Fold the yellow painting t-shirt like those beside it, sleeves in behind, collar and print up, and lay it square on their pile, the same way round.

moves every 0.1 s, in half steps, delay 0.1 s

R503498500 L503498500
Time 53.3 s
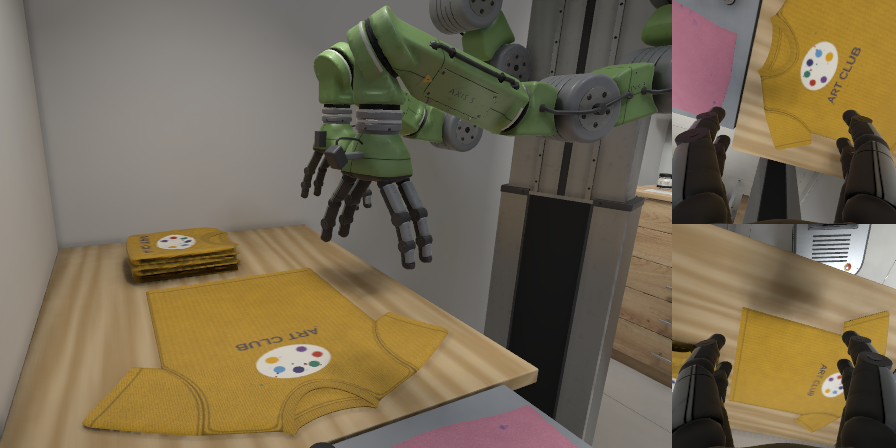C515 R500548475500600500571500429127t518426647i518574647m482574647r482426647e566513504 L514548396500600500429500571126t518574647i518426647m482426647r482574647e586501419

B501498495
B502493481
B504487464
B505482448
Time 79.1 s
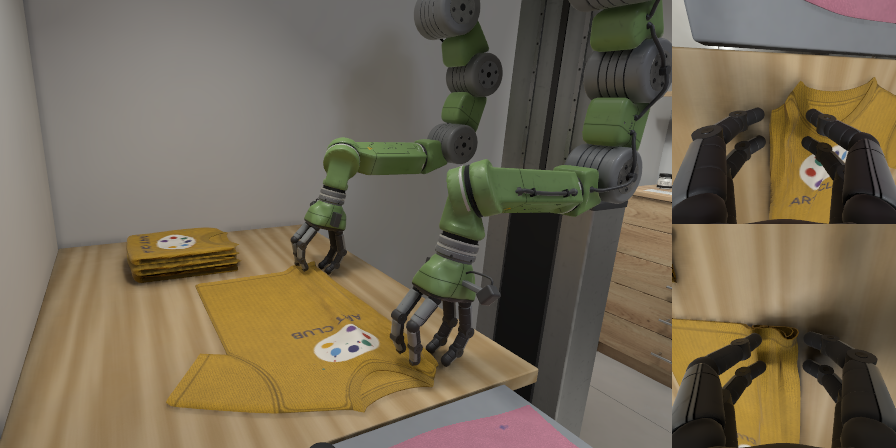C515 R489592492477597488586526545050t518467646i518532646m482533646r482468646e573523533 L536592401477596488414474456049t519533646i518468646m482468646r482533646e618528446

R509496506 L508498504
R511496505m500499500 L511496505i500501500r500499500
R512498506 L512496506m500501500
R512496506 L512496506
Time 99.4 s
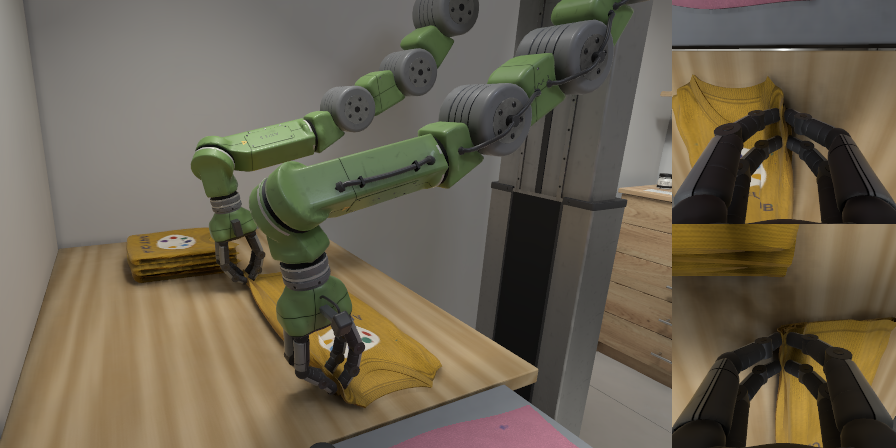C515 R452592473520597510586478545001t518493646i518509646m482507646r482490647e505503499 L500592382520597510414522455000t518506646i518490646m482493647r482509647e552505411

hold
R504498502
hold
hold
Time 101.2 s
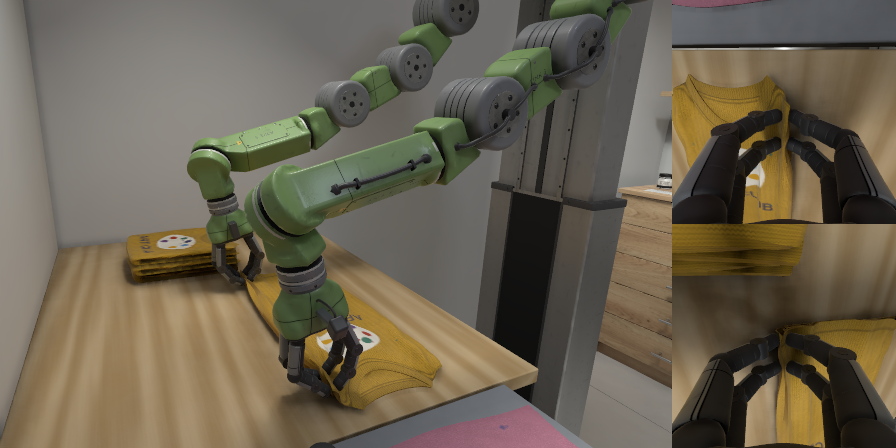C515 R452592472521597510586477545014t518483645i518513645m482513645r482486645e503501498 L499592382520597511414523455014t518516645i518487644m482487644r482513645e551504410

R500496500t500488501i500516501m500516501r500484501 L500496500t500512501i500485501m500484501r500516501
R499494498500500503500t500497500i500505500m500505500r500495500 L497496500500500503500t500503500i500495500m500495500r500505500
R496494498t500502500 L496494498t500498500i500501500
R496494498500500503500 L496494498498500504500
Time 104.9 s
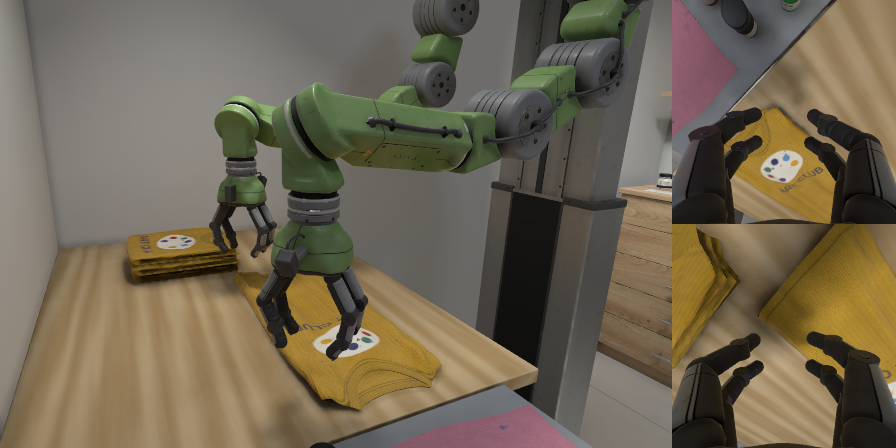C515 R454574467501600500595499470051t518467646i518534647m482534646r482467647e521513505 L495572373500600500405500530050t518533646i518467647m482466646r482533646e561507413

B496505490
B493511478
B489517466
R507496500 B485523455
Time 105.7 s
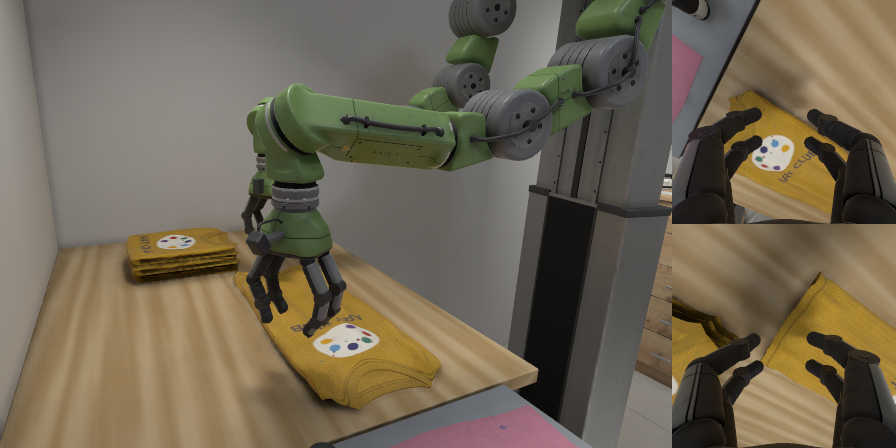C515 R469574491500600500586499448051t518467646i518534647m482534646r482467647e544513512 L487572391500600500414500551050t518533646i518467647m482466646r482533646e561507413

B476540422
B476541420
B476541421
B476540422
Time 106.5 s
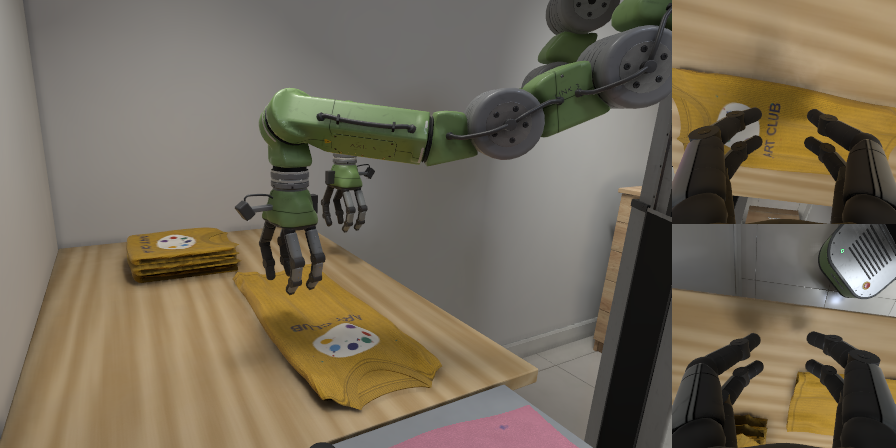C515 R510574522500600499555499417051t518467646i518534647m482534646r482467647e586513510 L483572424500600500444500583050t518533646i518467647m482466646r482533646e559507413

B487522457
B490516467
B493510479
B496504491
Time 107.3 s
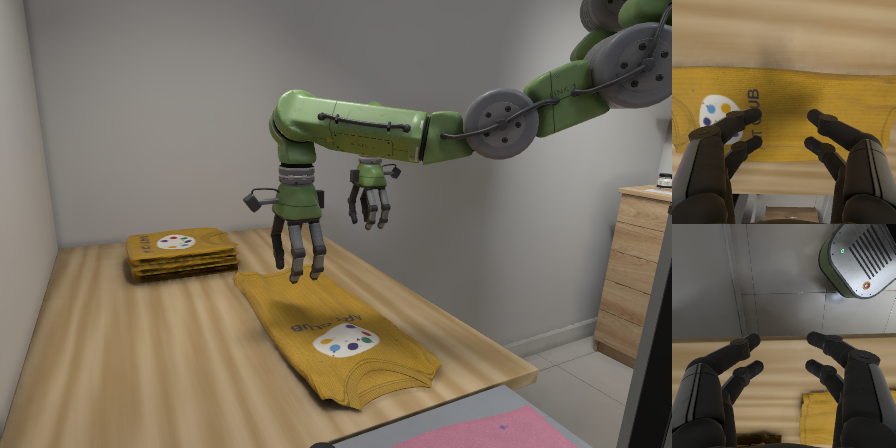C515 R521574528500600499546499411051t518467646i518534647m482534646r482467647e596513507 L484572433500600500454500589050t518533646i518467647m482466646r482533646e559507414

L503498498
hold
hold
hold
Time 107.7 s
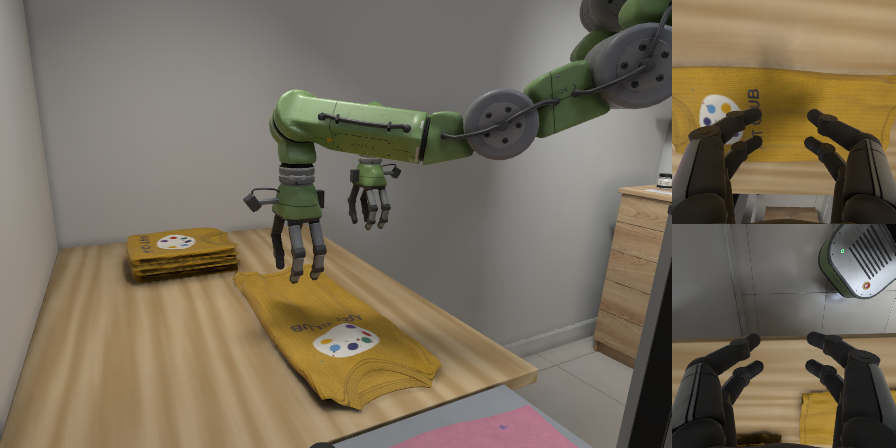C515 R521574527500600500546499411051t518467646i518534647m482534646r482467647e596513507 L484572433500600500454500589050t518533646i518467647m482466646r482533646e559507414

hold
R500498483 L500498497
R497498465 L499498496
R496498454 L498498494
R495498449 L495498494
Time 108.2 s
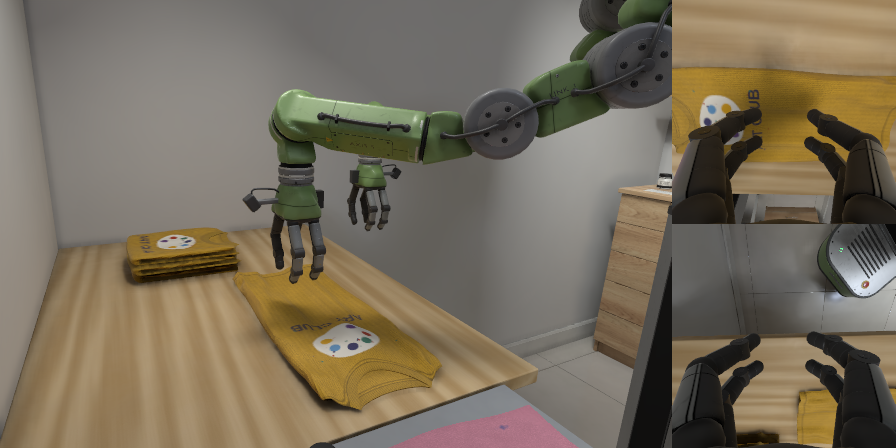C515 R521574523500600499546499411051t518467646i518534647m482534646r482467647e596514505 L484572433501600500454500589050t518533646i518467647m482466646r482533646e559507413

R493498446 L495498494
R493500443 L495498494
R493500439 L495500494
R493500436 L495500494
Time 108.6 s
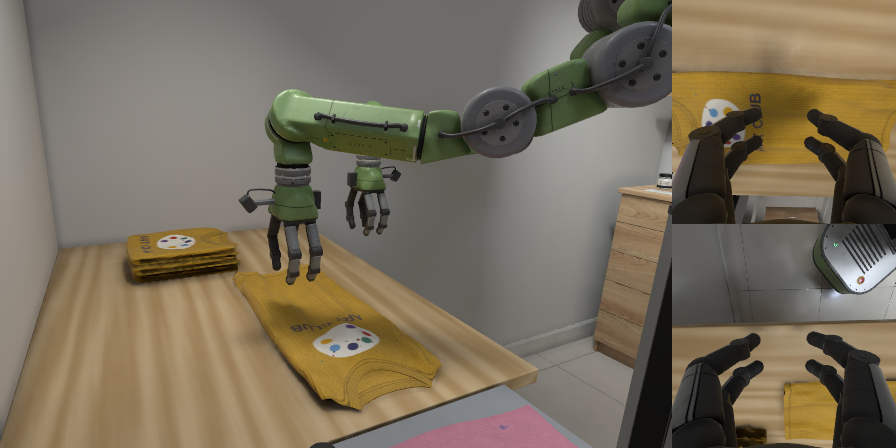C515 R519574511500600500546500411051t518467646i518534647m482534646r482467647e596514500 L482572431500600500454500589050t518533646i518467647m482466646r482533646e557506413

R494498433 L495502494498500501500
R494500430 L495500494
R493500429 L495500494
R491500430 L495502494
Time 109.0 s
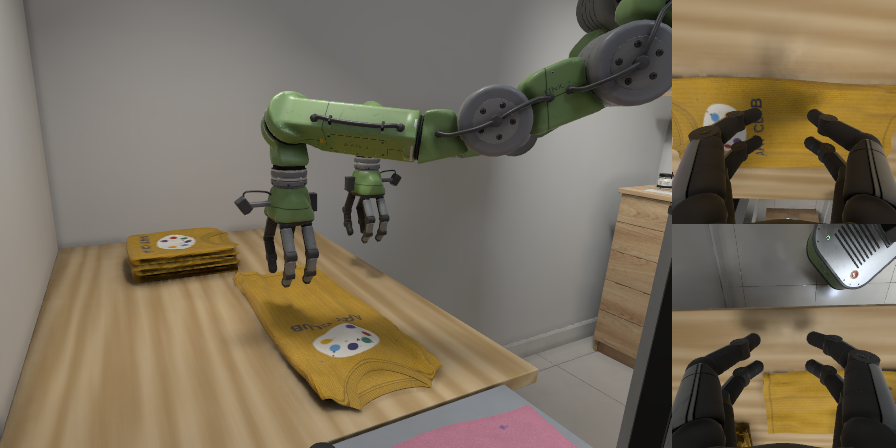C515 R517575497500600500546500411051t518467646i518534647m482534646r482467647e594514495 L481572430500600499454501589050t518533646i518467647m482466646r482533646e556506413

R491500430 L497504492
R494502430 L497504492
R494502430 L496504495
R494500430 L496502495
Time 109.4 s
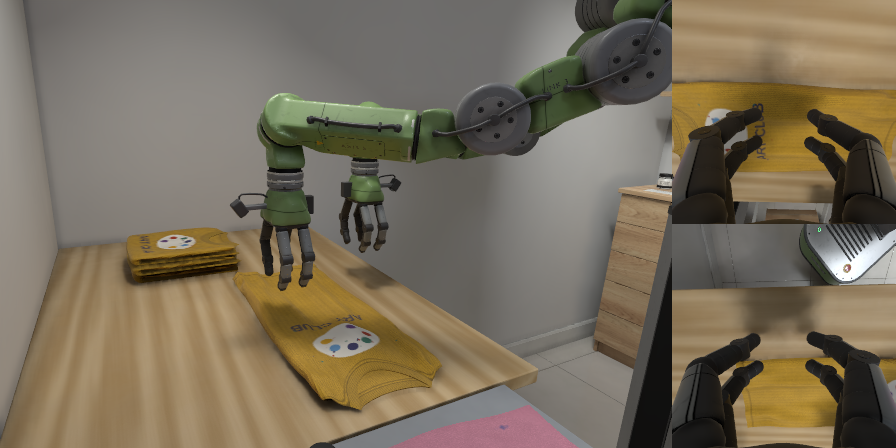C515 R515575481500600500546500411051t518467646i518534647m482534646r482467647e592513489 L479574428500600499454501589050t518533646i518467647m482466646r482533646e555506412

R494500433 L498504494
R493502436 L499506496
R494502437 L499506496
R496502439 L499504496
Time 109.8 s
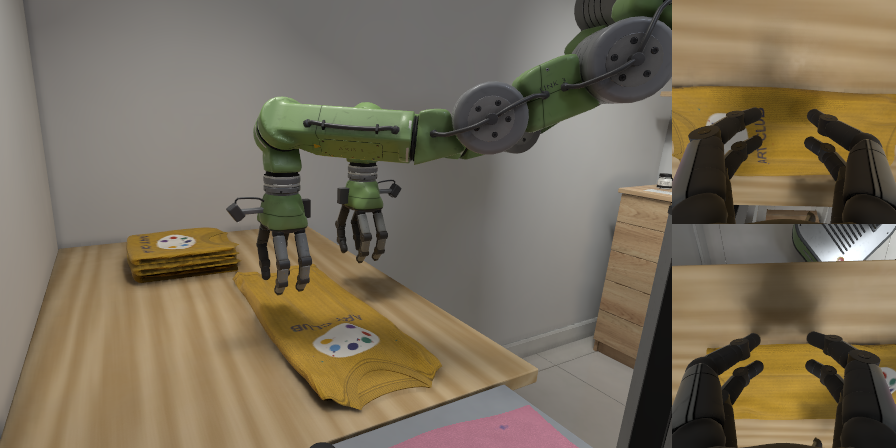C515 R513576467500600500546500411051t518467646i518534647m482534646r482467647e588511483 L478575427500600500454500589050t518533646i518467647m482466646r482533646e554505412

R496502444 L499506496
R497504448 L500508497
R497510451 L500512497
R499516454 L500516497
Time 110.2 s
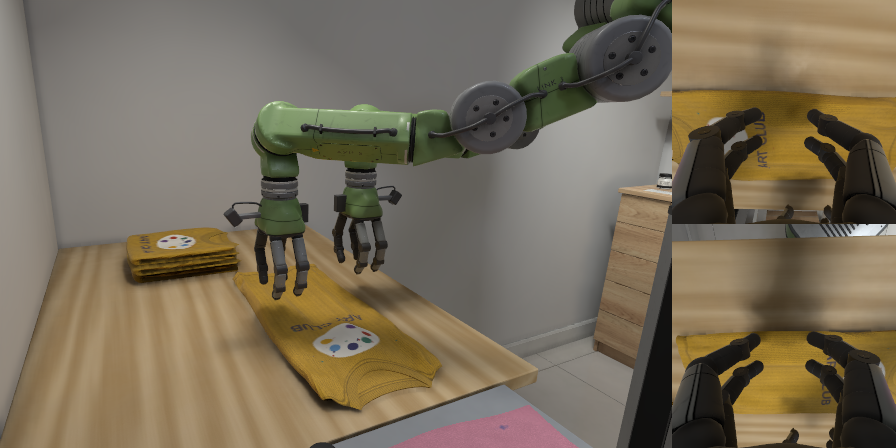C515 R512577455500600500546500411051t518467646i518534647m482534646r482467647e585508477 L478577426500600499454501589050t518533646i518467647m482466646r482533646e553505412

R500522458 L500522497
R499526464 L502526499
R499526468 L503526500
R500522476 L503520500
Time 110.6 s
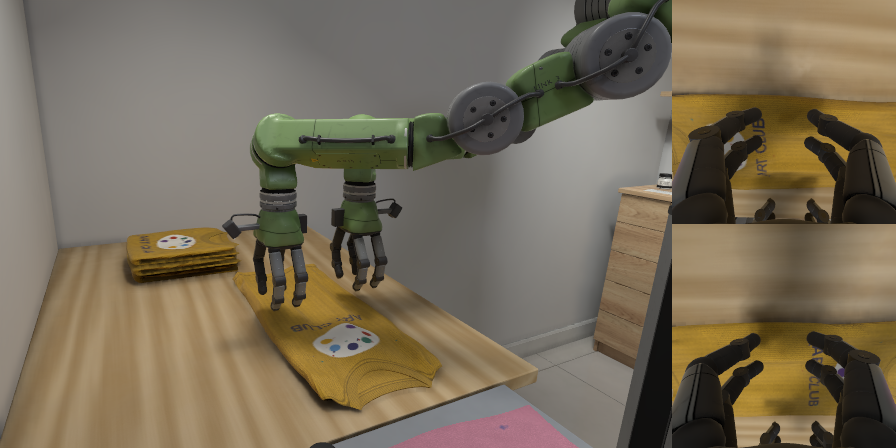C515 R511582447500600500546500411051t518467646i518534647m482534646r482467647e583505473 L477582425500600499454501589050t518533646i518467647m482466646r482533646e552506412

R501512484 L504512499
hold
hold
R505498504501500502500
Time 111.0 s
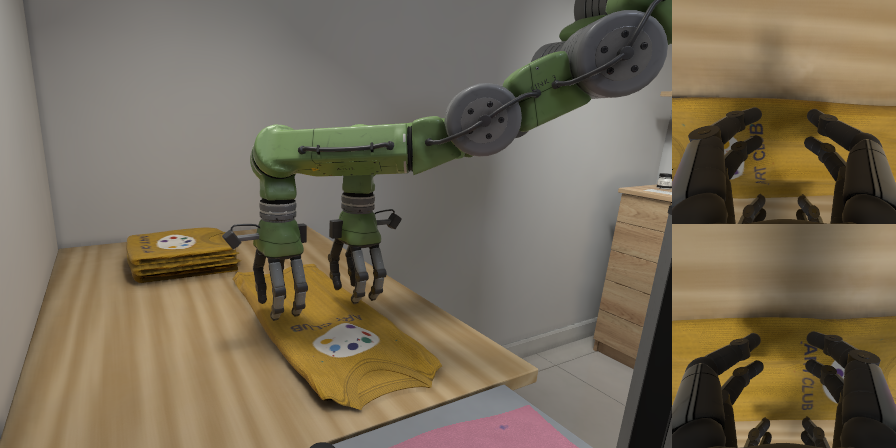C515 R511585443500600500546500411051t518467646i518534647m482534646r482467647e581503471 L477585425500600499454501589050t518533646i518467647m482466646r482533646e552506412

hold
hold
hold
hold
R502498503 L501498502
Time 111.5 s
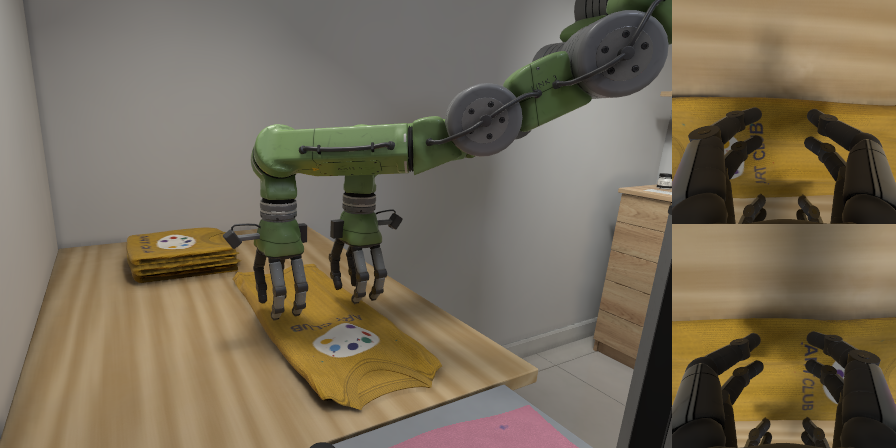C515 R511585443500600500546500411051t518467646i518534647m482534646r482467647e581504471 L477585425500600499454500589050t518533646i518467647m482466646r482533646e552506412

R501498504
hold
hold
hold
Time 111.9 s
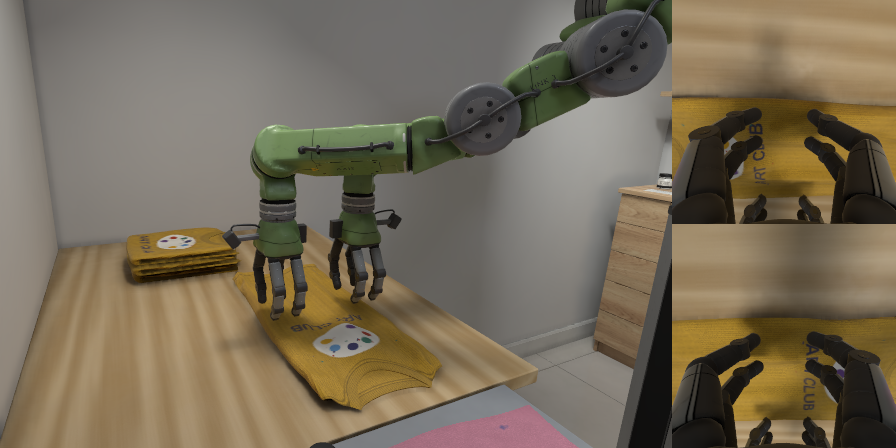C515 R511585443500600500546500411051t518467646i518534647m482534646r482467647e581503471 L477585425500600499454501589050t518533646i518467647m482466646r482533646e552506412

R506502501 L503502500
R506508501 L503506500
R506512501 L503510500501500502500
R503514500 L503514500
R503514500 L504516502
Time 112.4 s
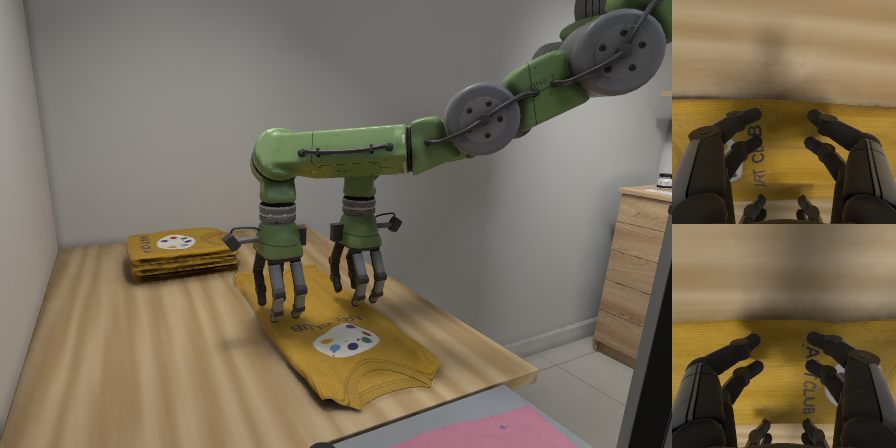C515 R511587443500600500546500411051t518467646i518534647m482534646r482467647e580503471 L477587425500600500454500589050t518533646i518467647m482466646r482533646e552506412

R506514501 L504514502
R506514501499500498500 L503512500
R504510502 L503510500
R504504502 L503504500
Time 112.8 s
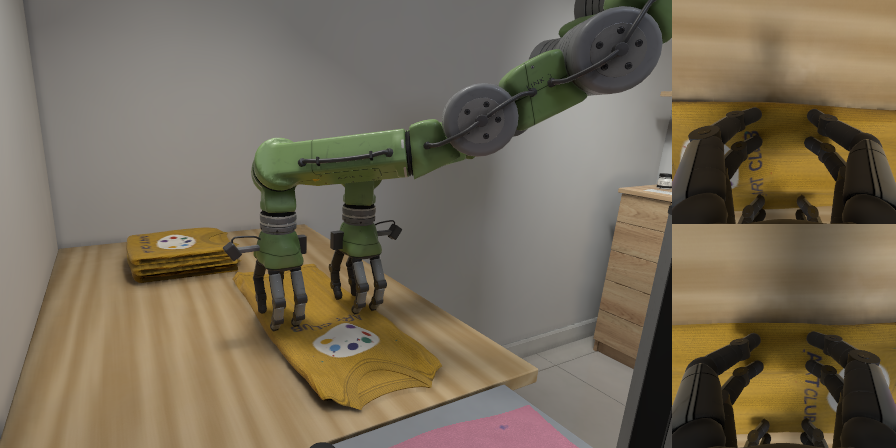C515 R511591443500600500546500411051t518467646i518534647m482534646r482467647e579502470 L477590425500600500454500589050t518533646i518467647m482466646r482533646e551506412

hold
hold
hold
hold
hold
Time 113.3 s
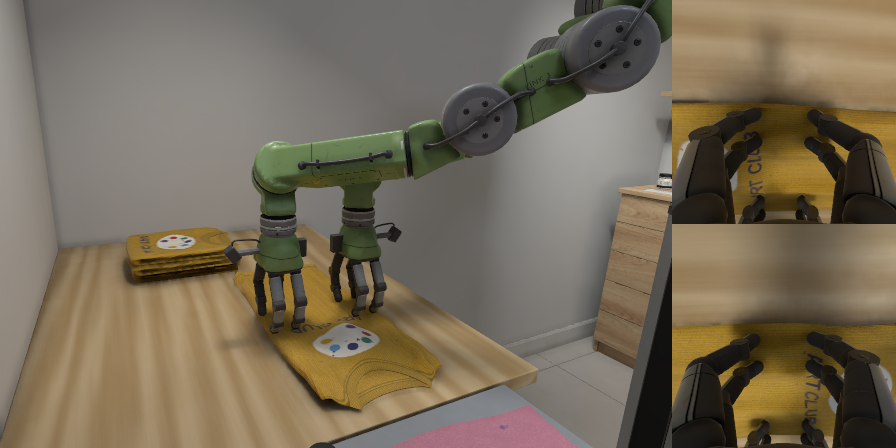C515 R511591443501600500546500411051t518467646i518534647m482534646r482467647e578501470 L477591425500600500454500589050t518533646i518467647m482466646r482533646e551506412

R503500500 L503500500
R503504500 L503502500
R504508502 L503504500
R504510502 L503506500
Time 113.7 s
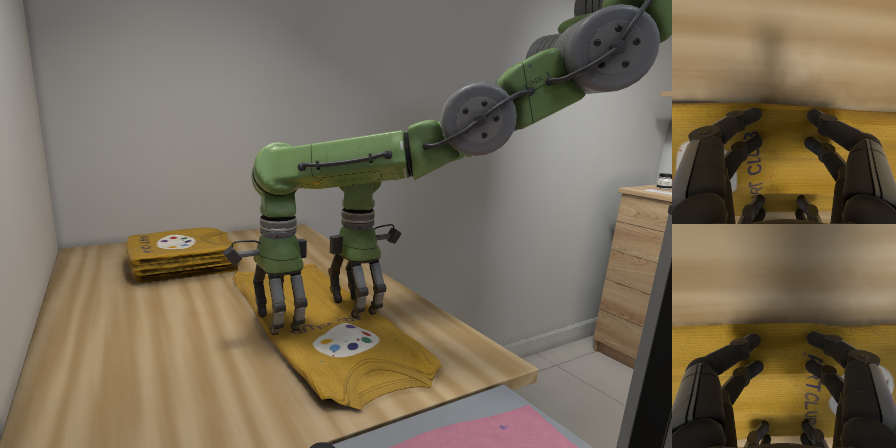C515 R511592443501600500546500411051t518467646i518534647m482534646r482467647e578500470 L477592425500600500454500589050t518533646i518467647m482466646r482533646e550506412

R504508502 L503506500
R504508502 L506506501
R505512504 L503506500
R508512504500500500500 L503508500
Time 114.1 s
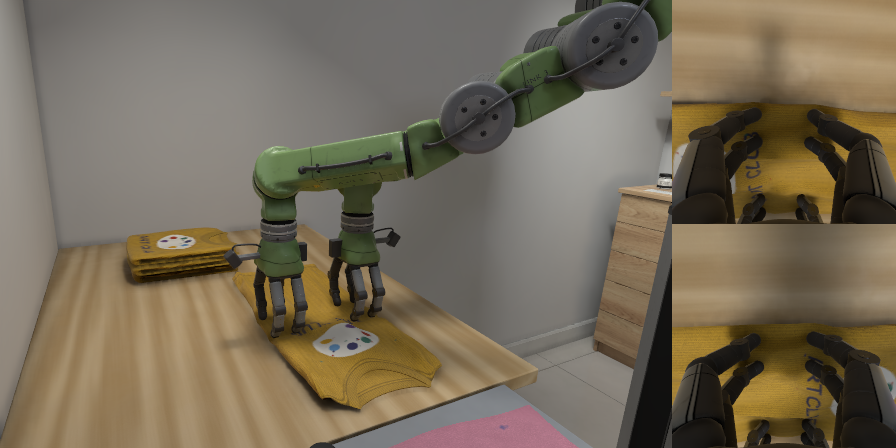C515 R511594443500600500546500411051t518467646i518533646m482533646r482467646e574495468 L477593425499600500454500589050t518533646i518467647m482467646r482533646e549505412

Rm500500501 Lm500501501
R508510504 L503508500
R508508504i500500501
Rt501500501m500500501r500499501 L503508500
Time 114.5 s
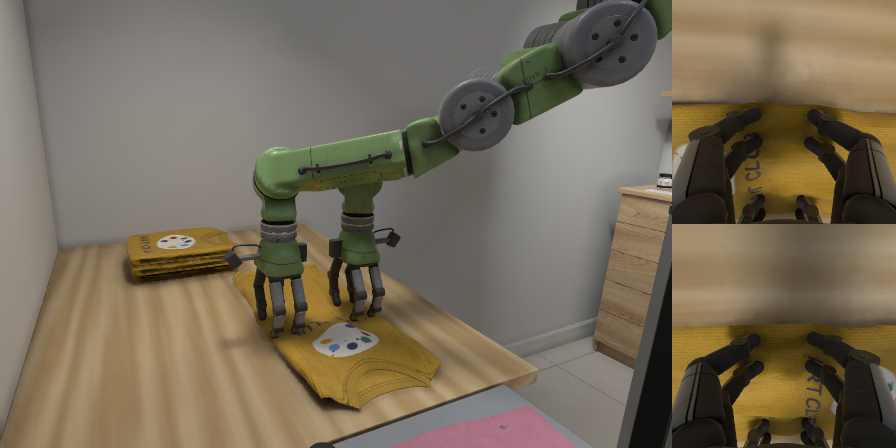C515 R511594442500600500546500411051t518467646i518533646m482533646r482467646e574496468 L477593425499600500454500589050t518533646i518467647m482466646r482533646e549505412

Lr500500501
hold
Rr500499501
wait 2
Rr500499501 L503506500m500502501
Rt499500500
hold
R508508504 Lm500502500
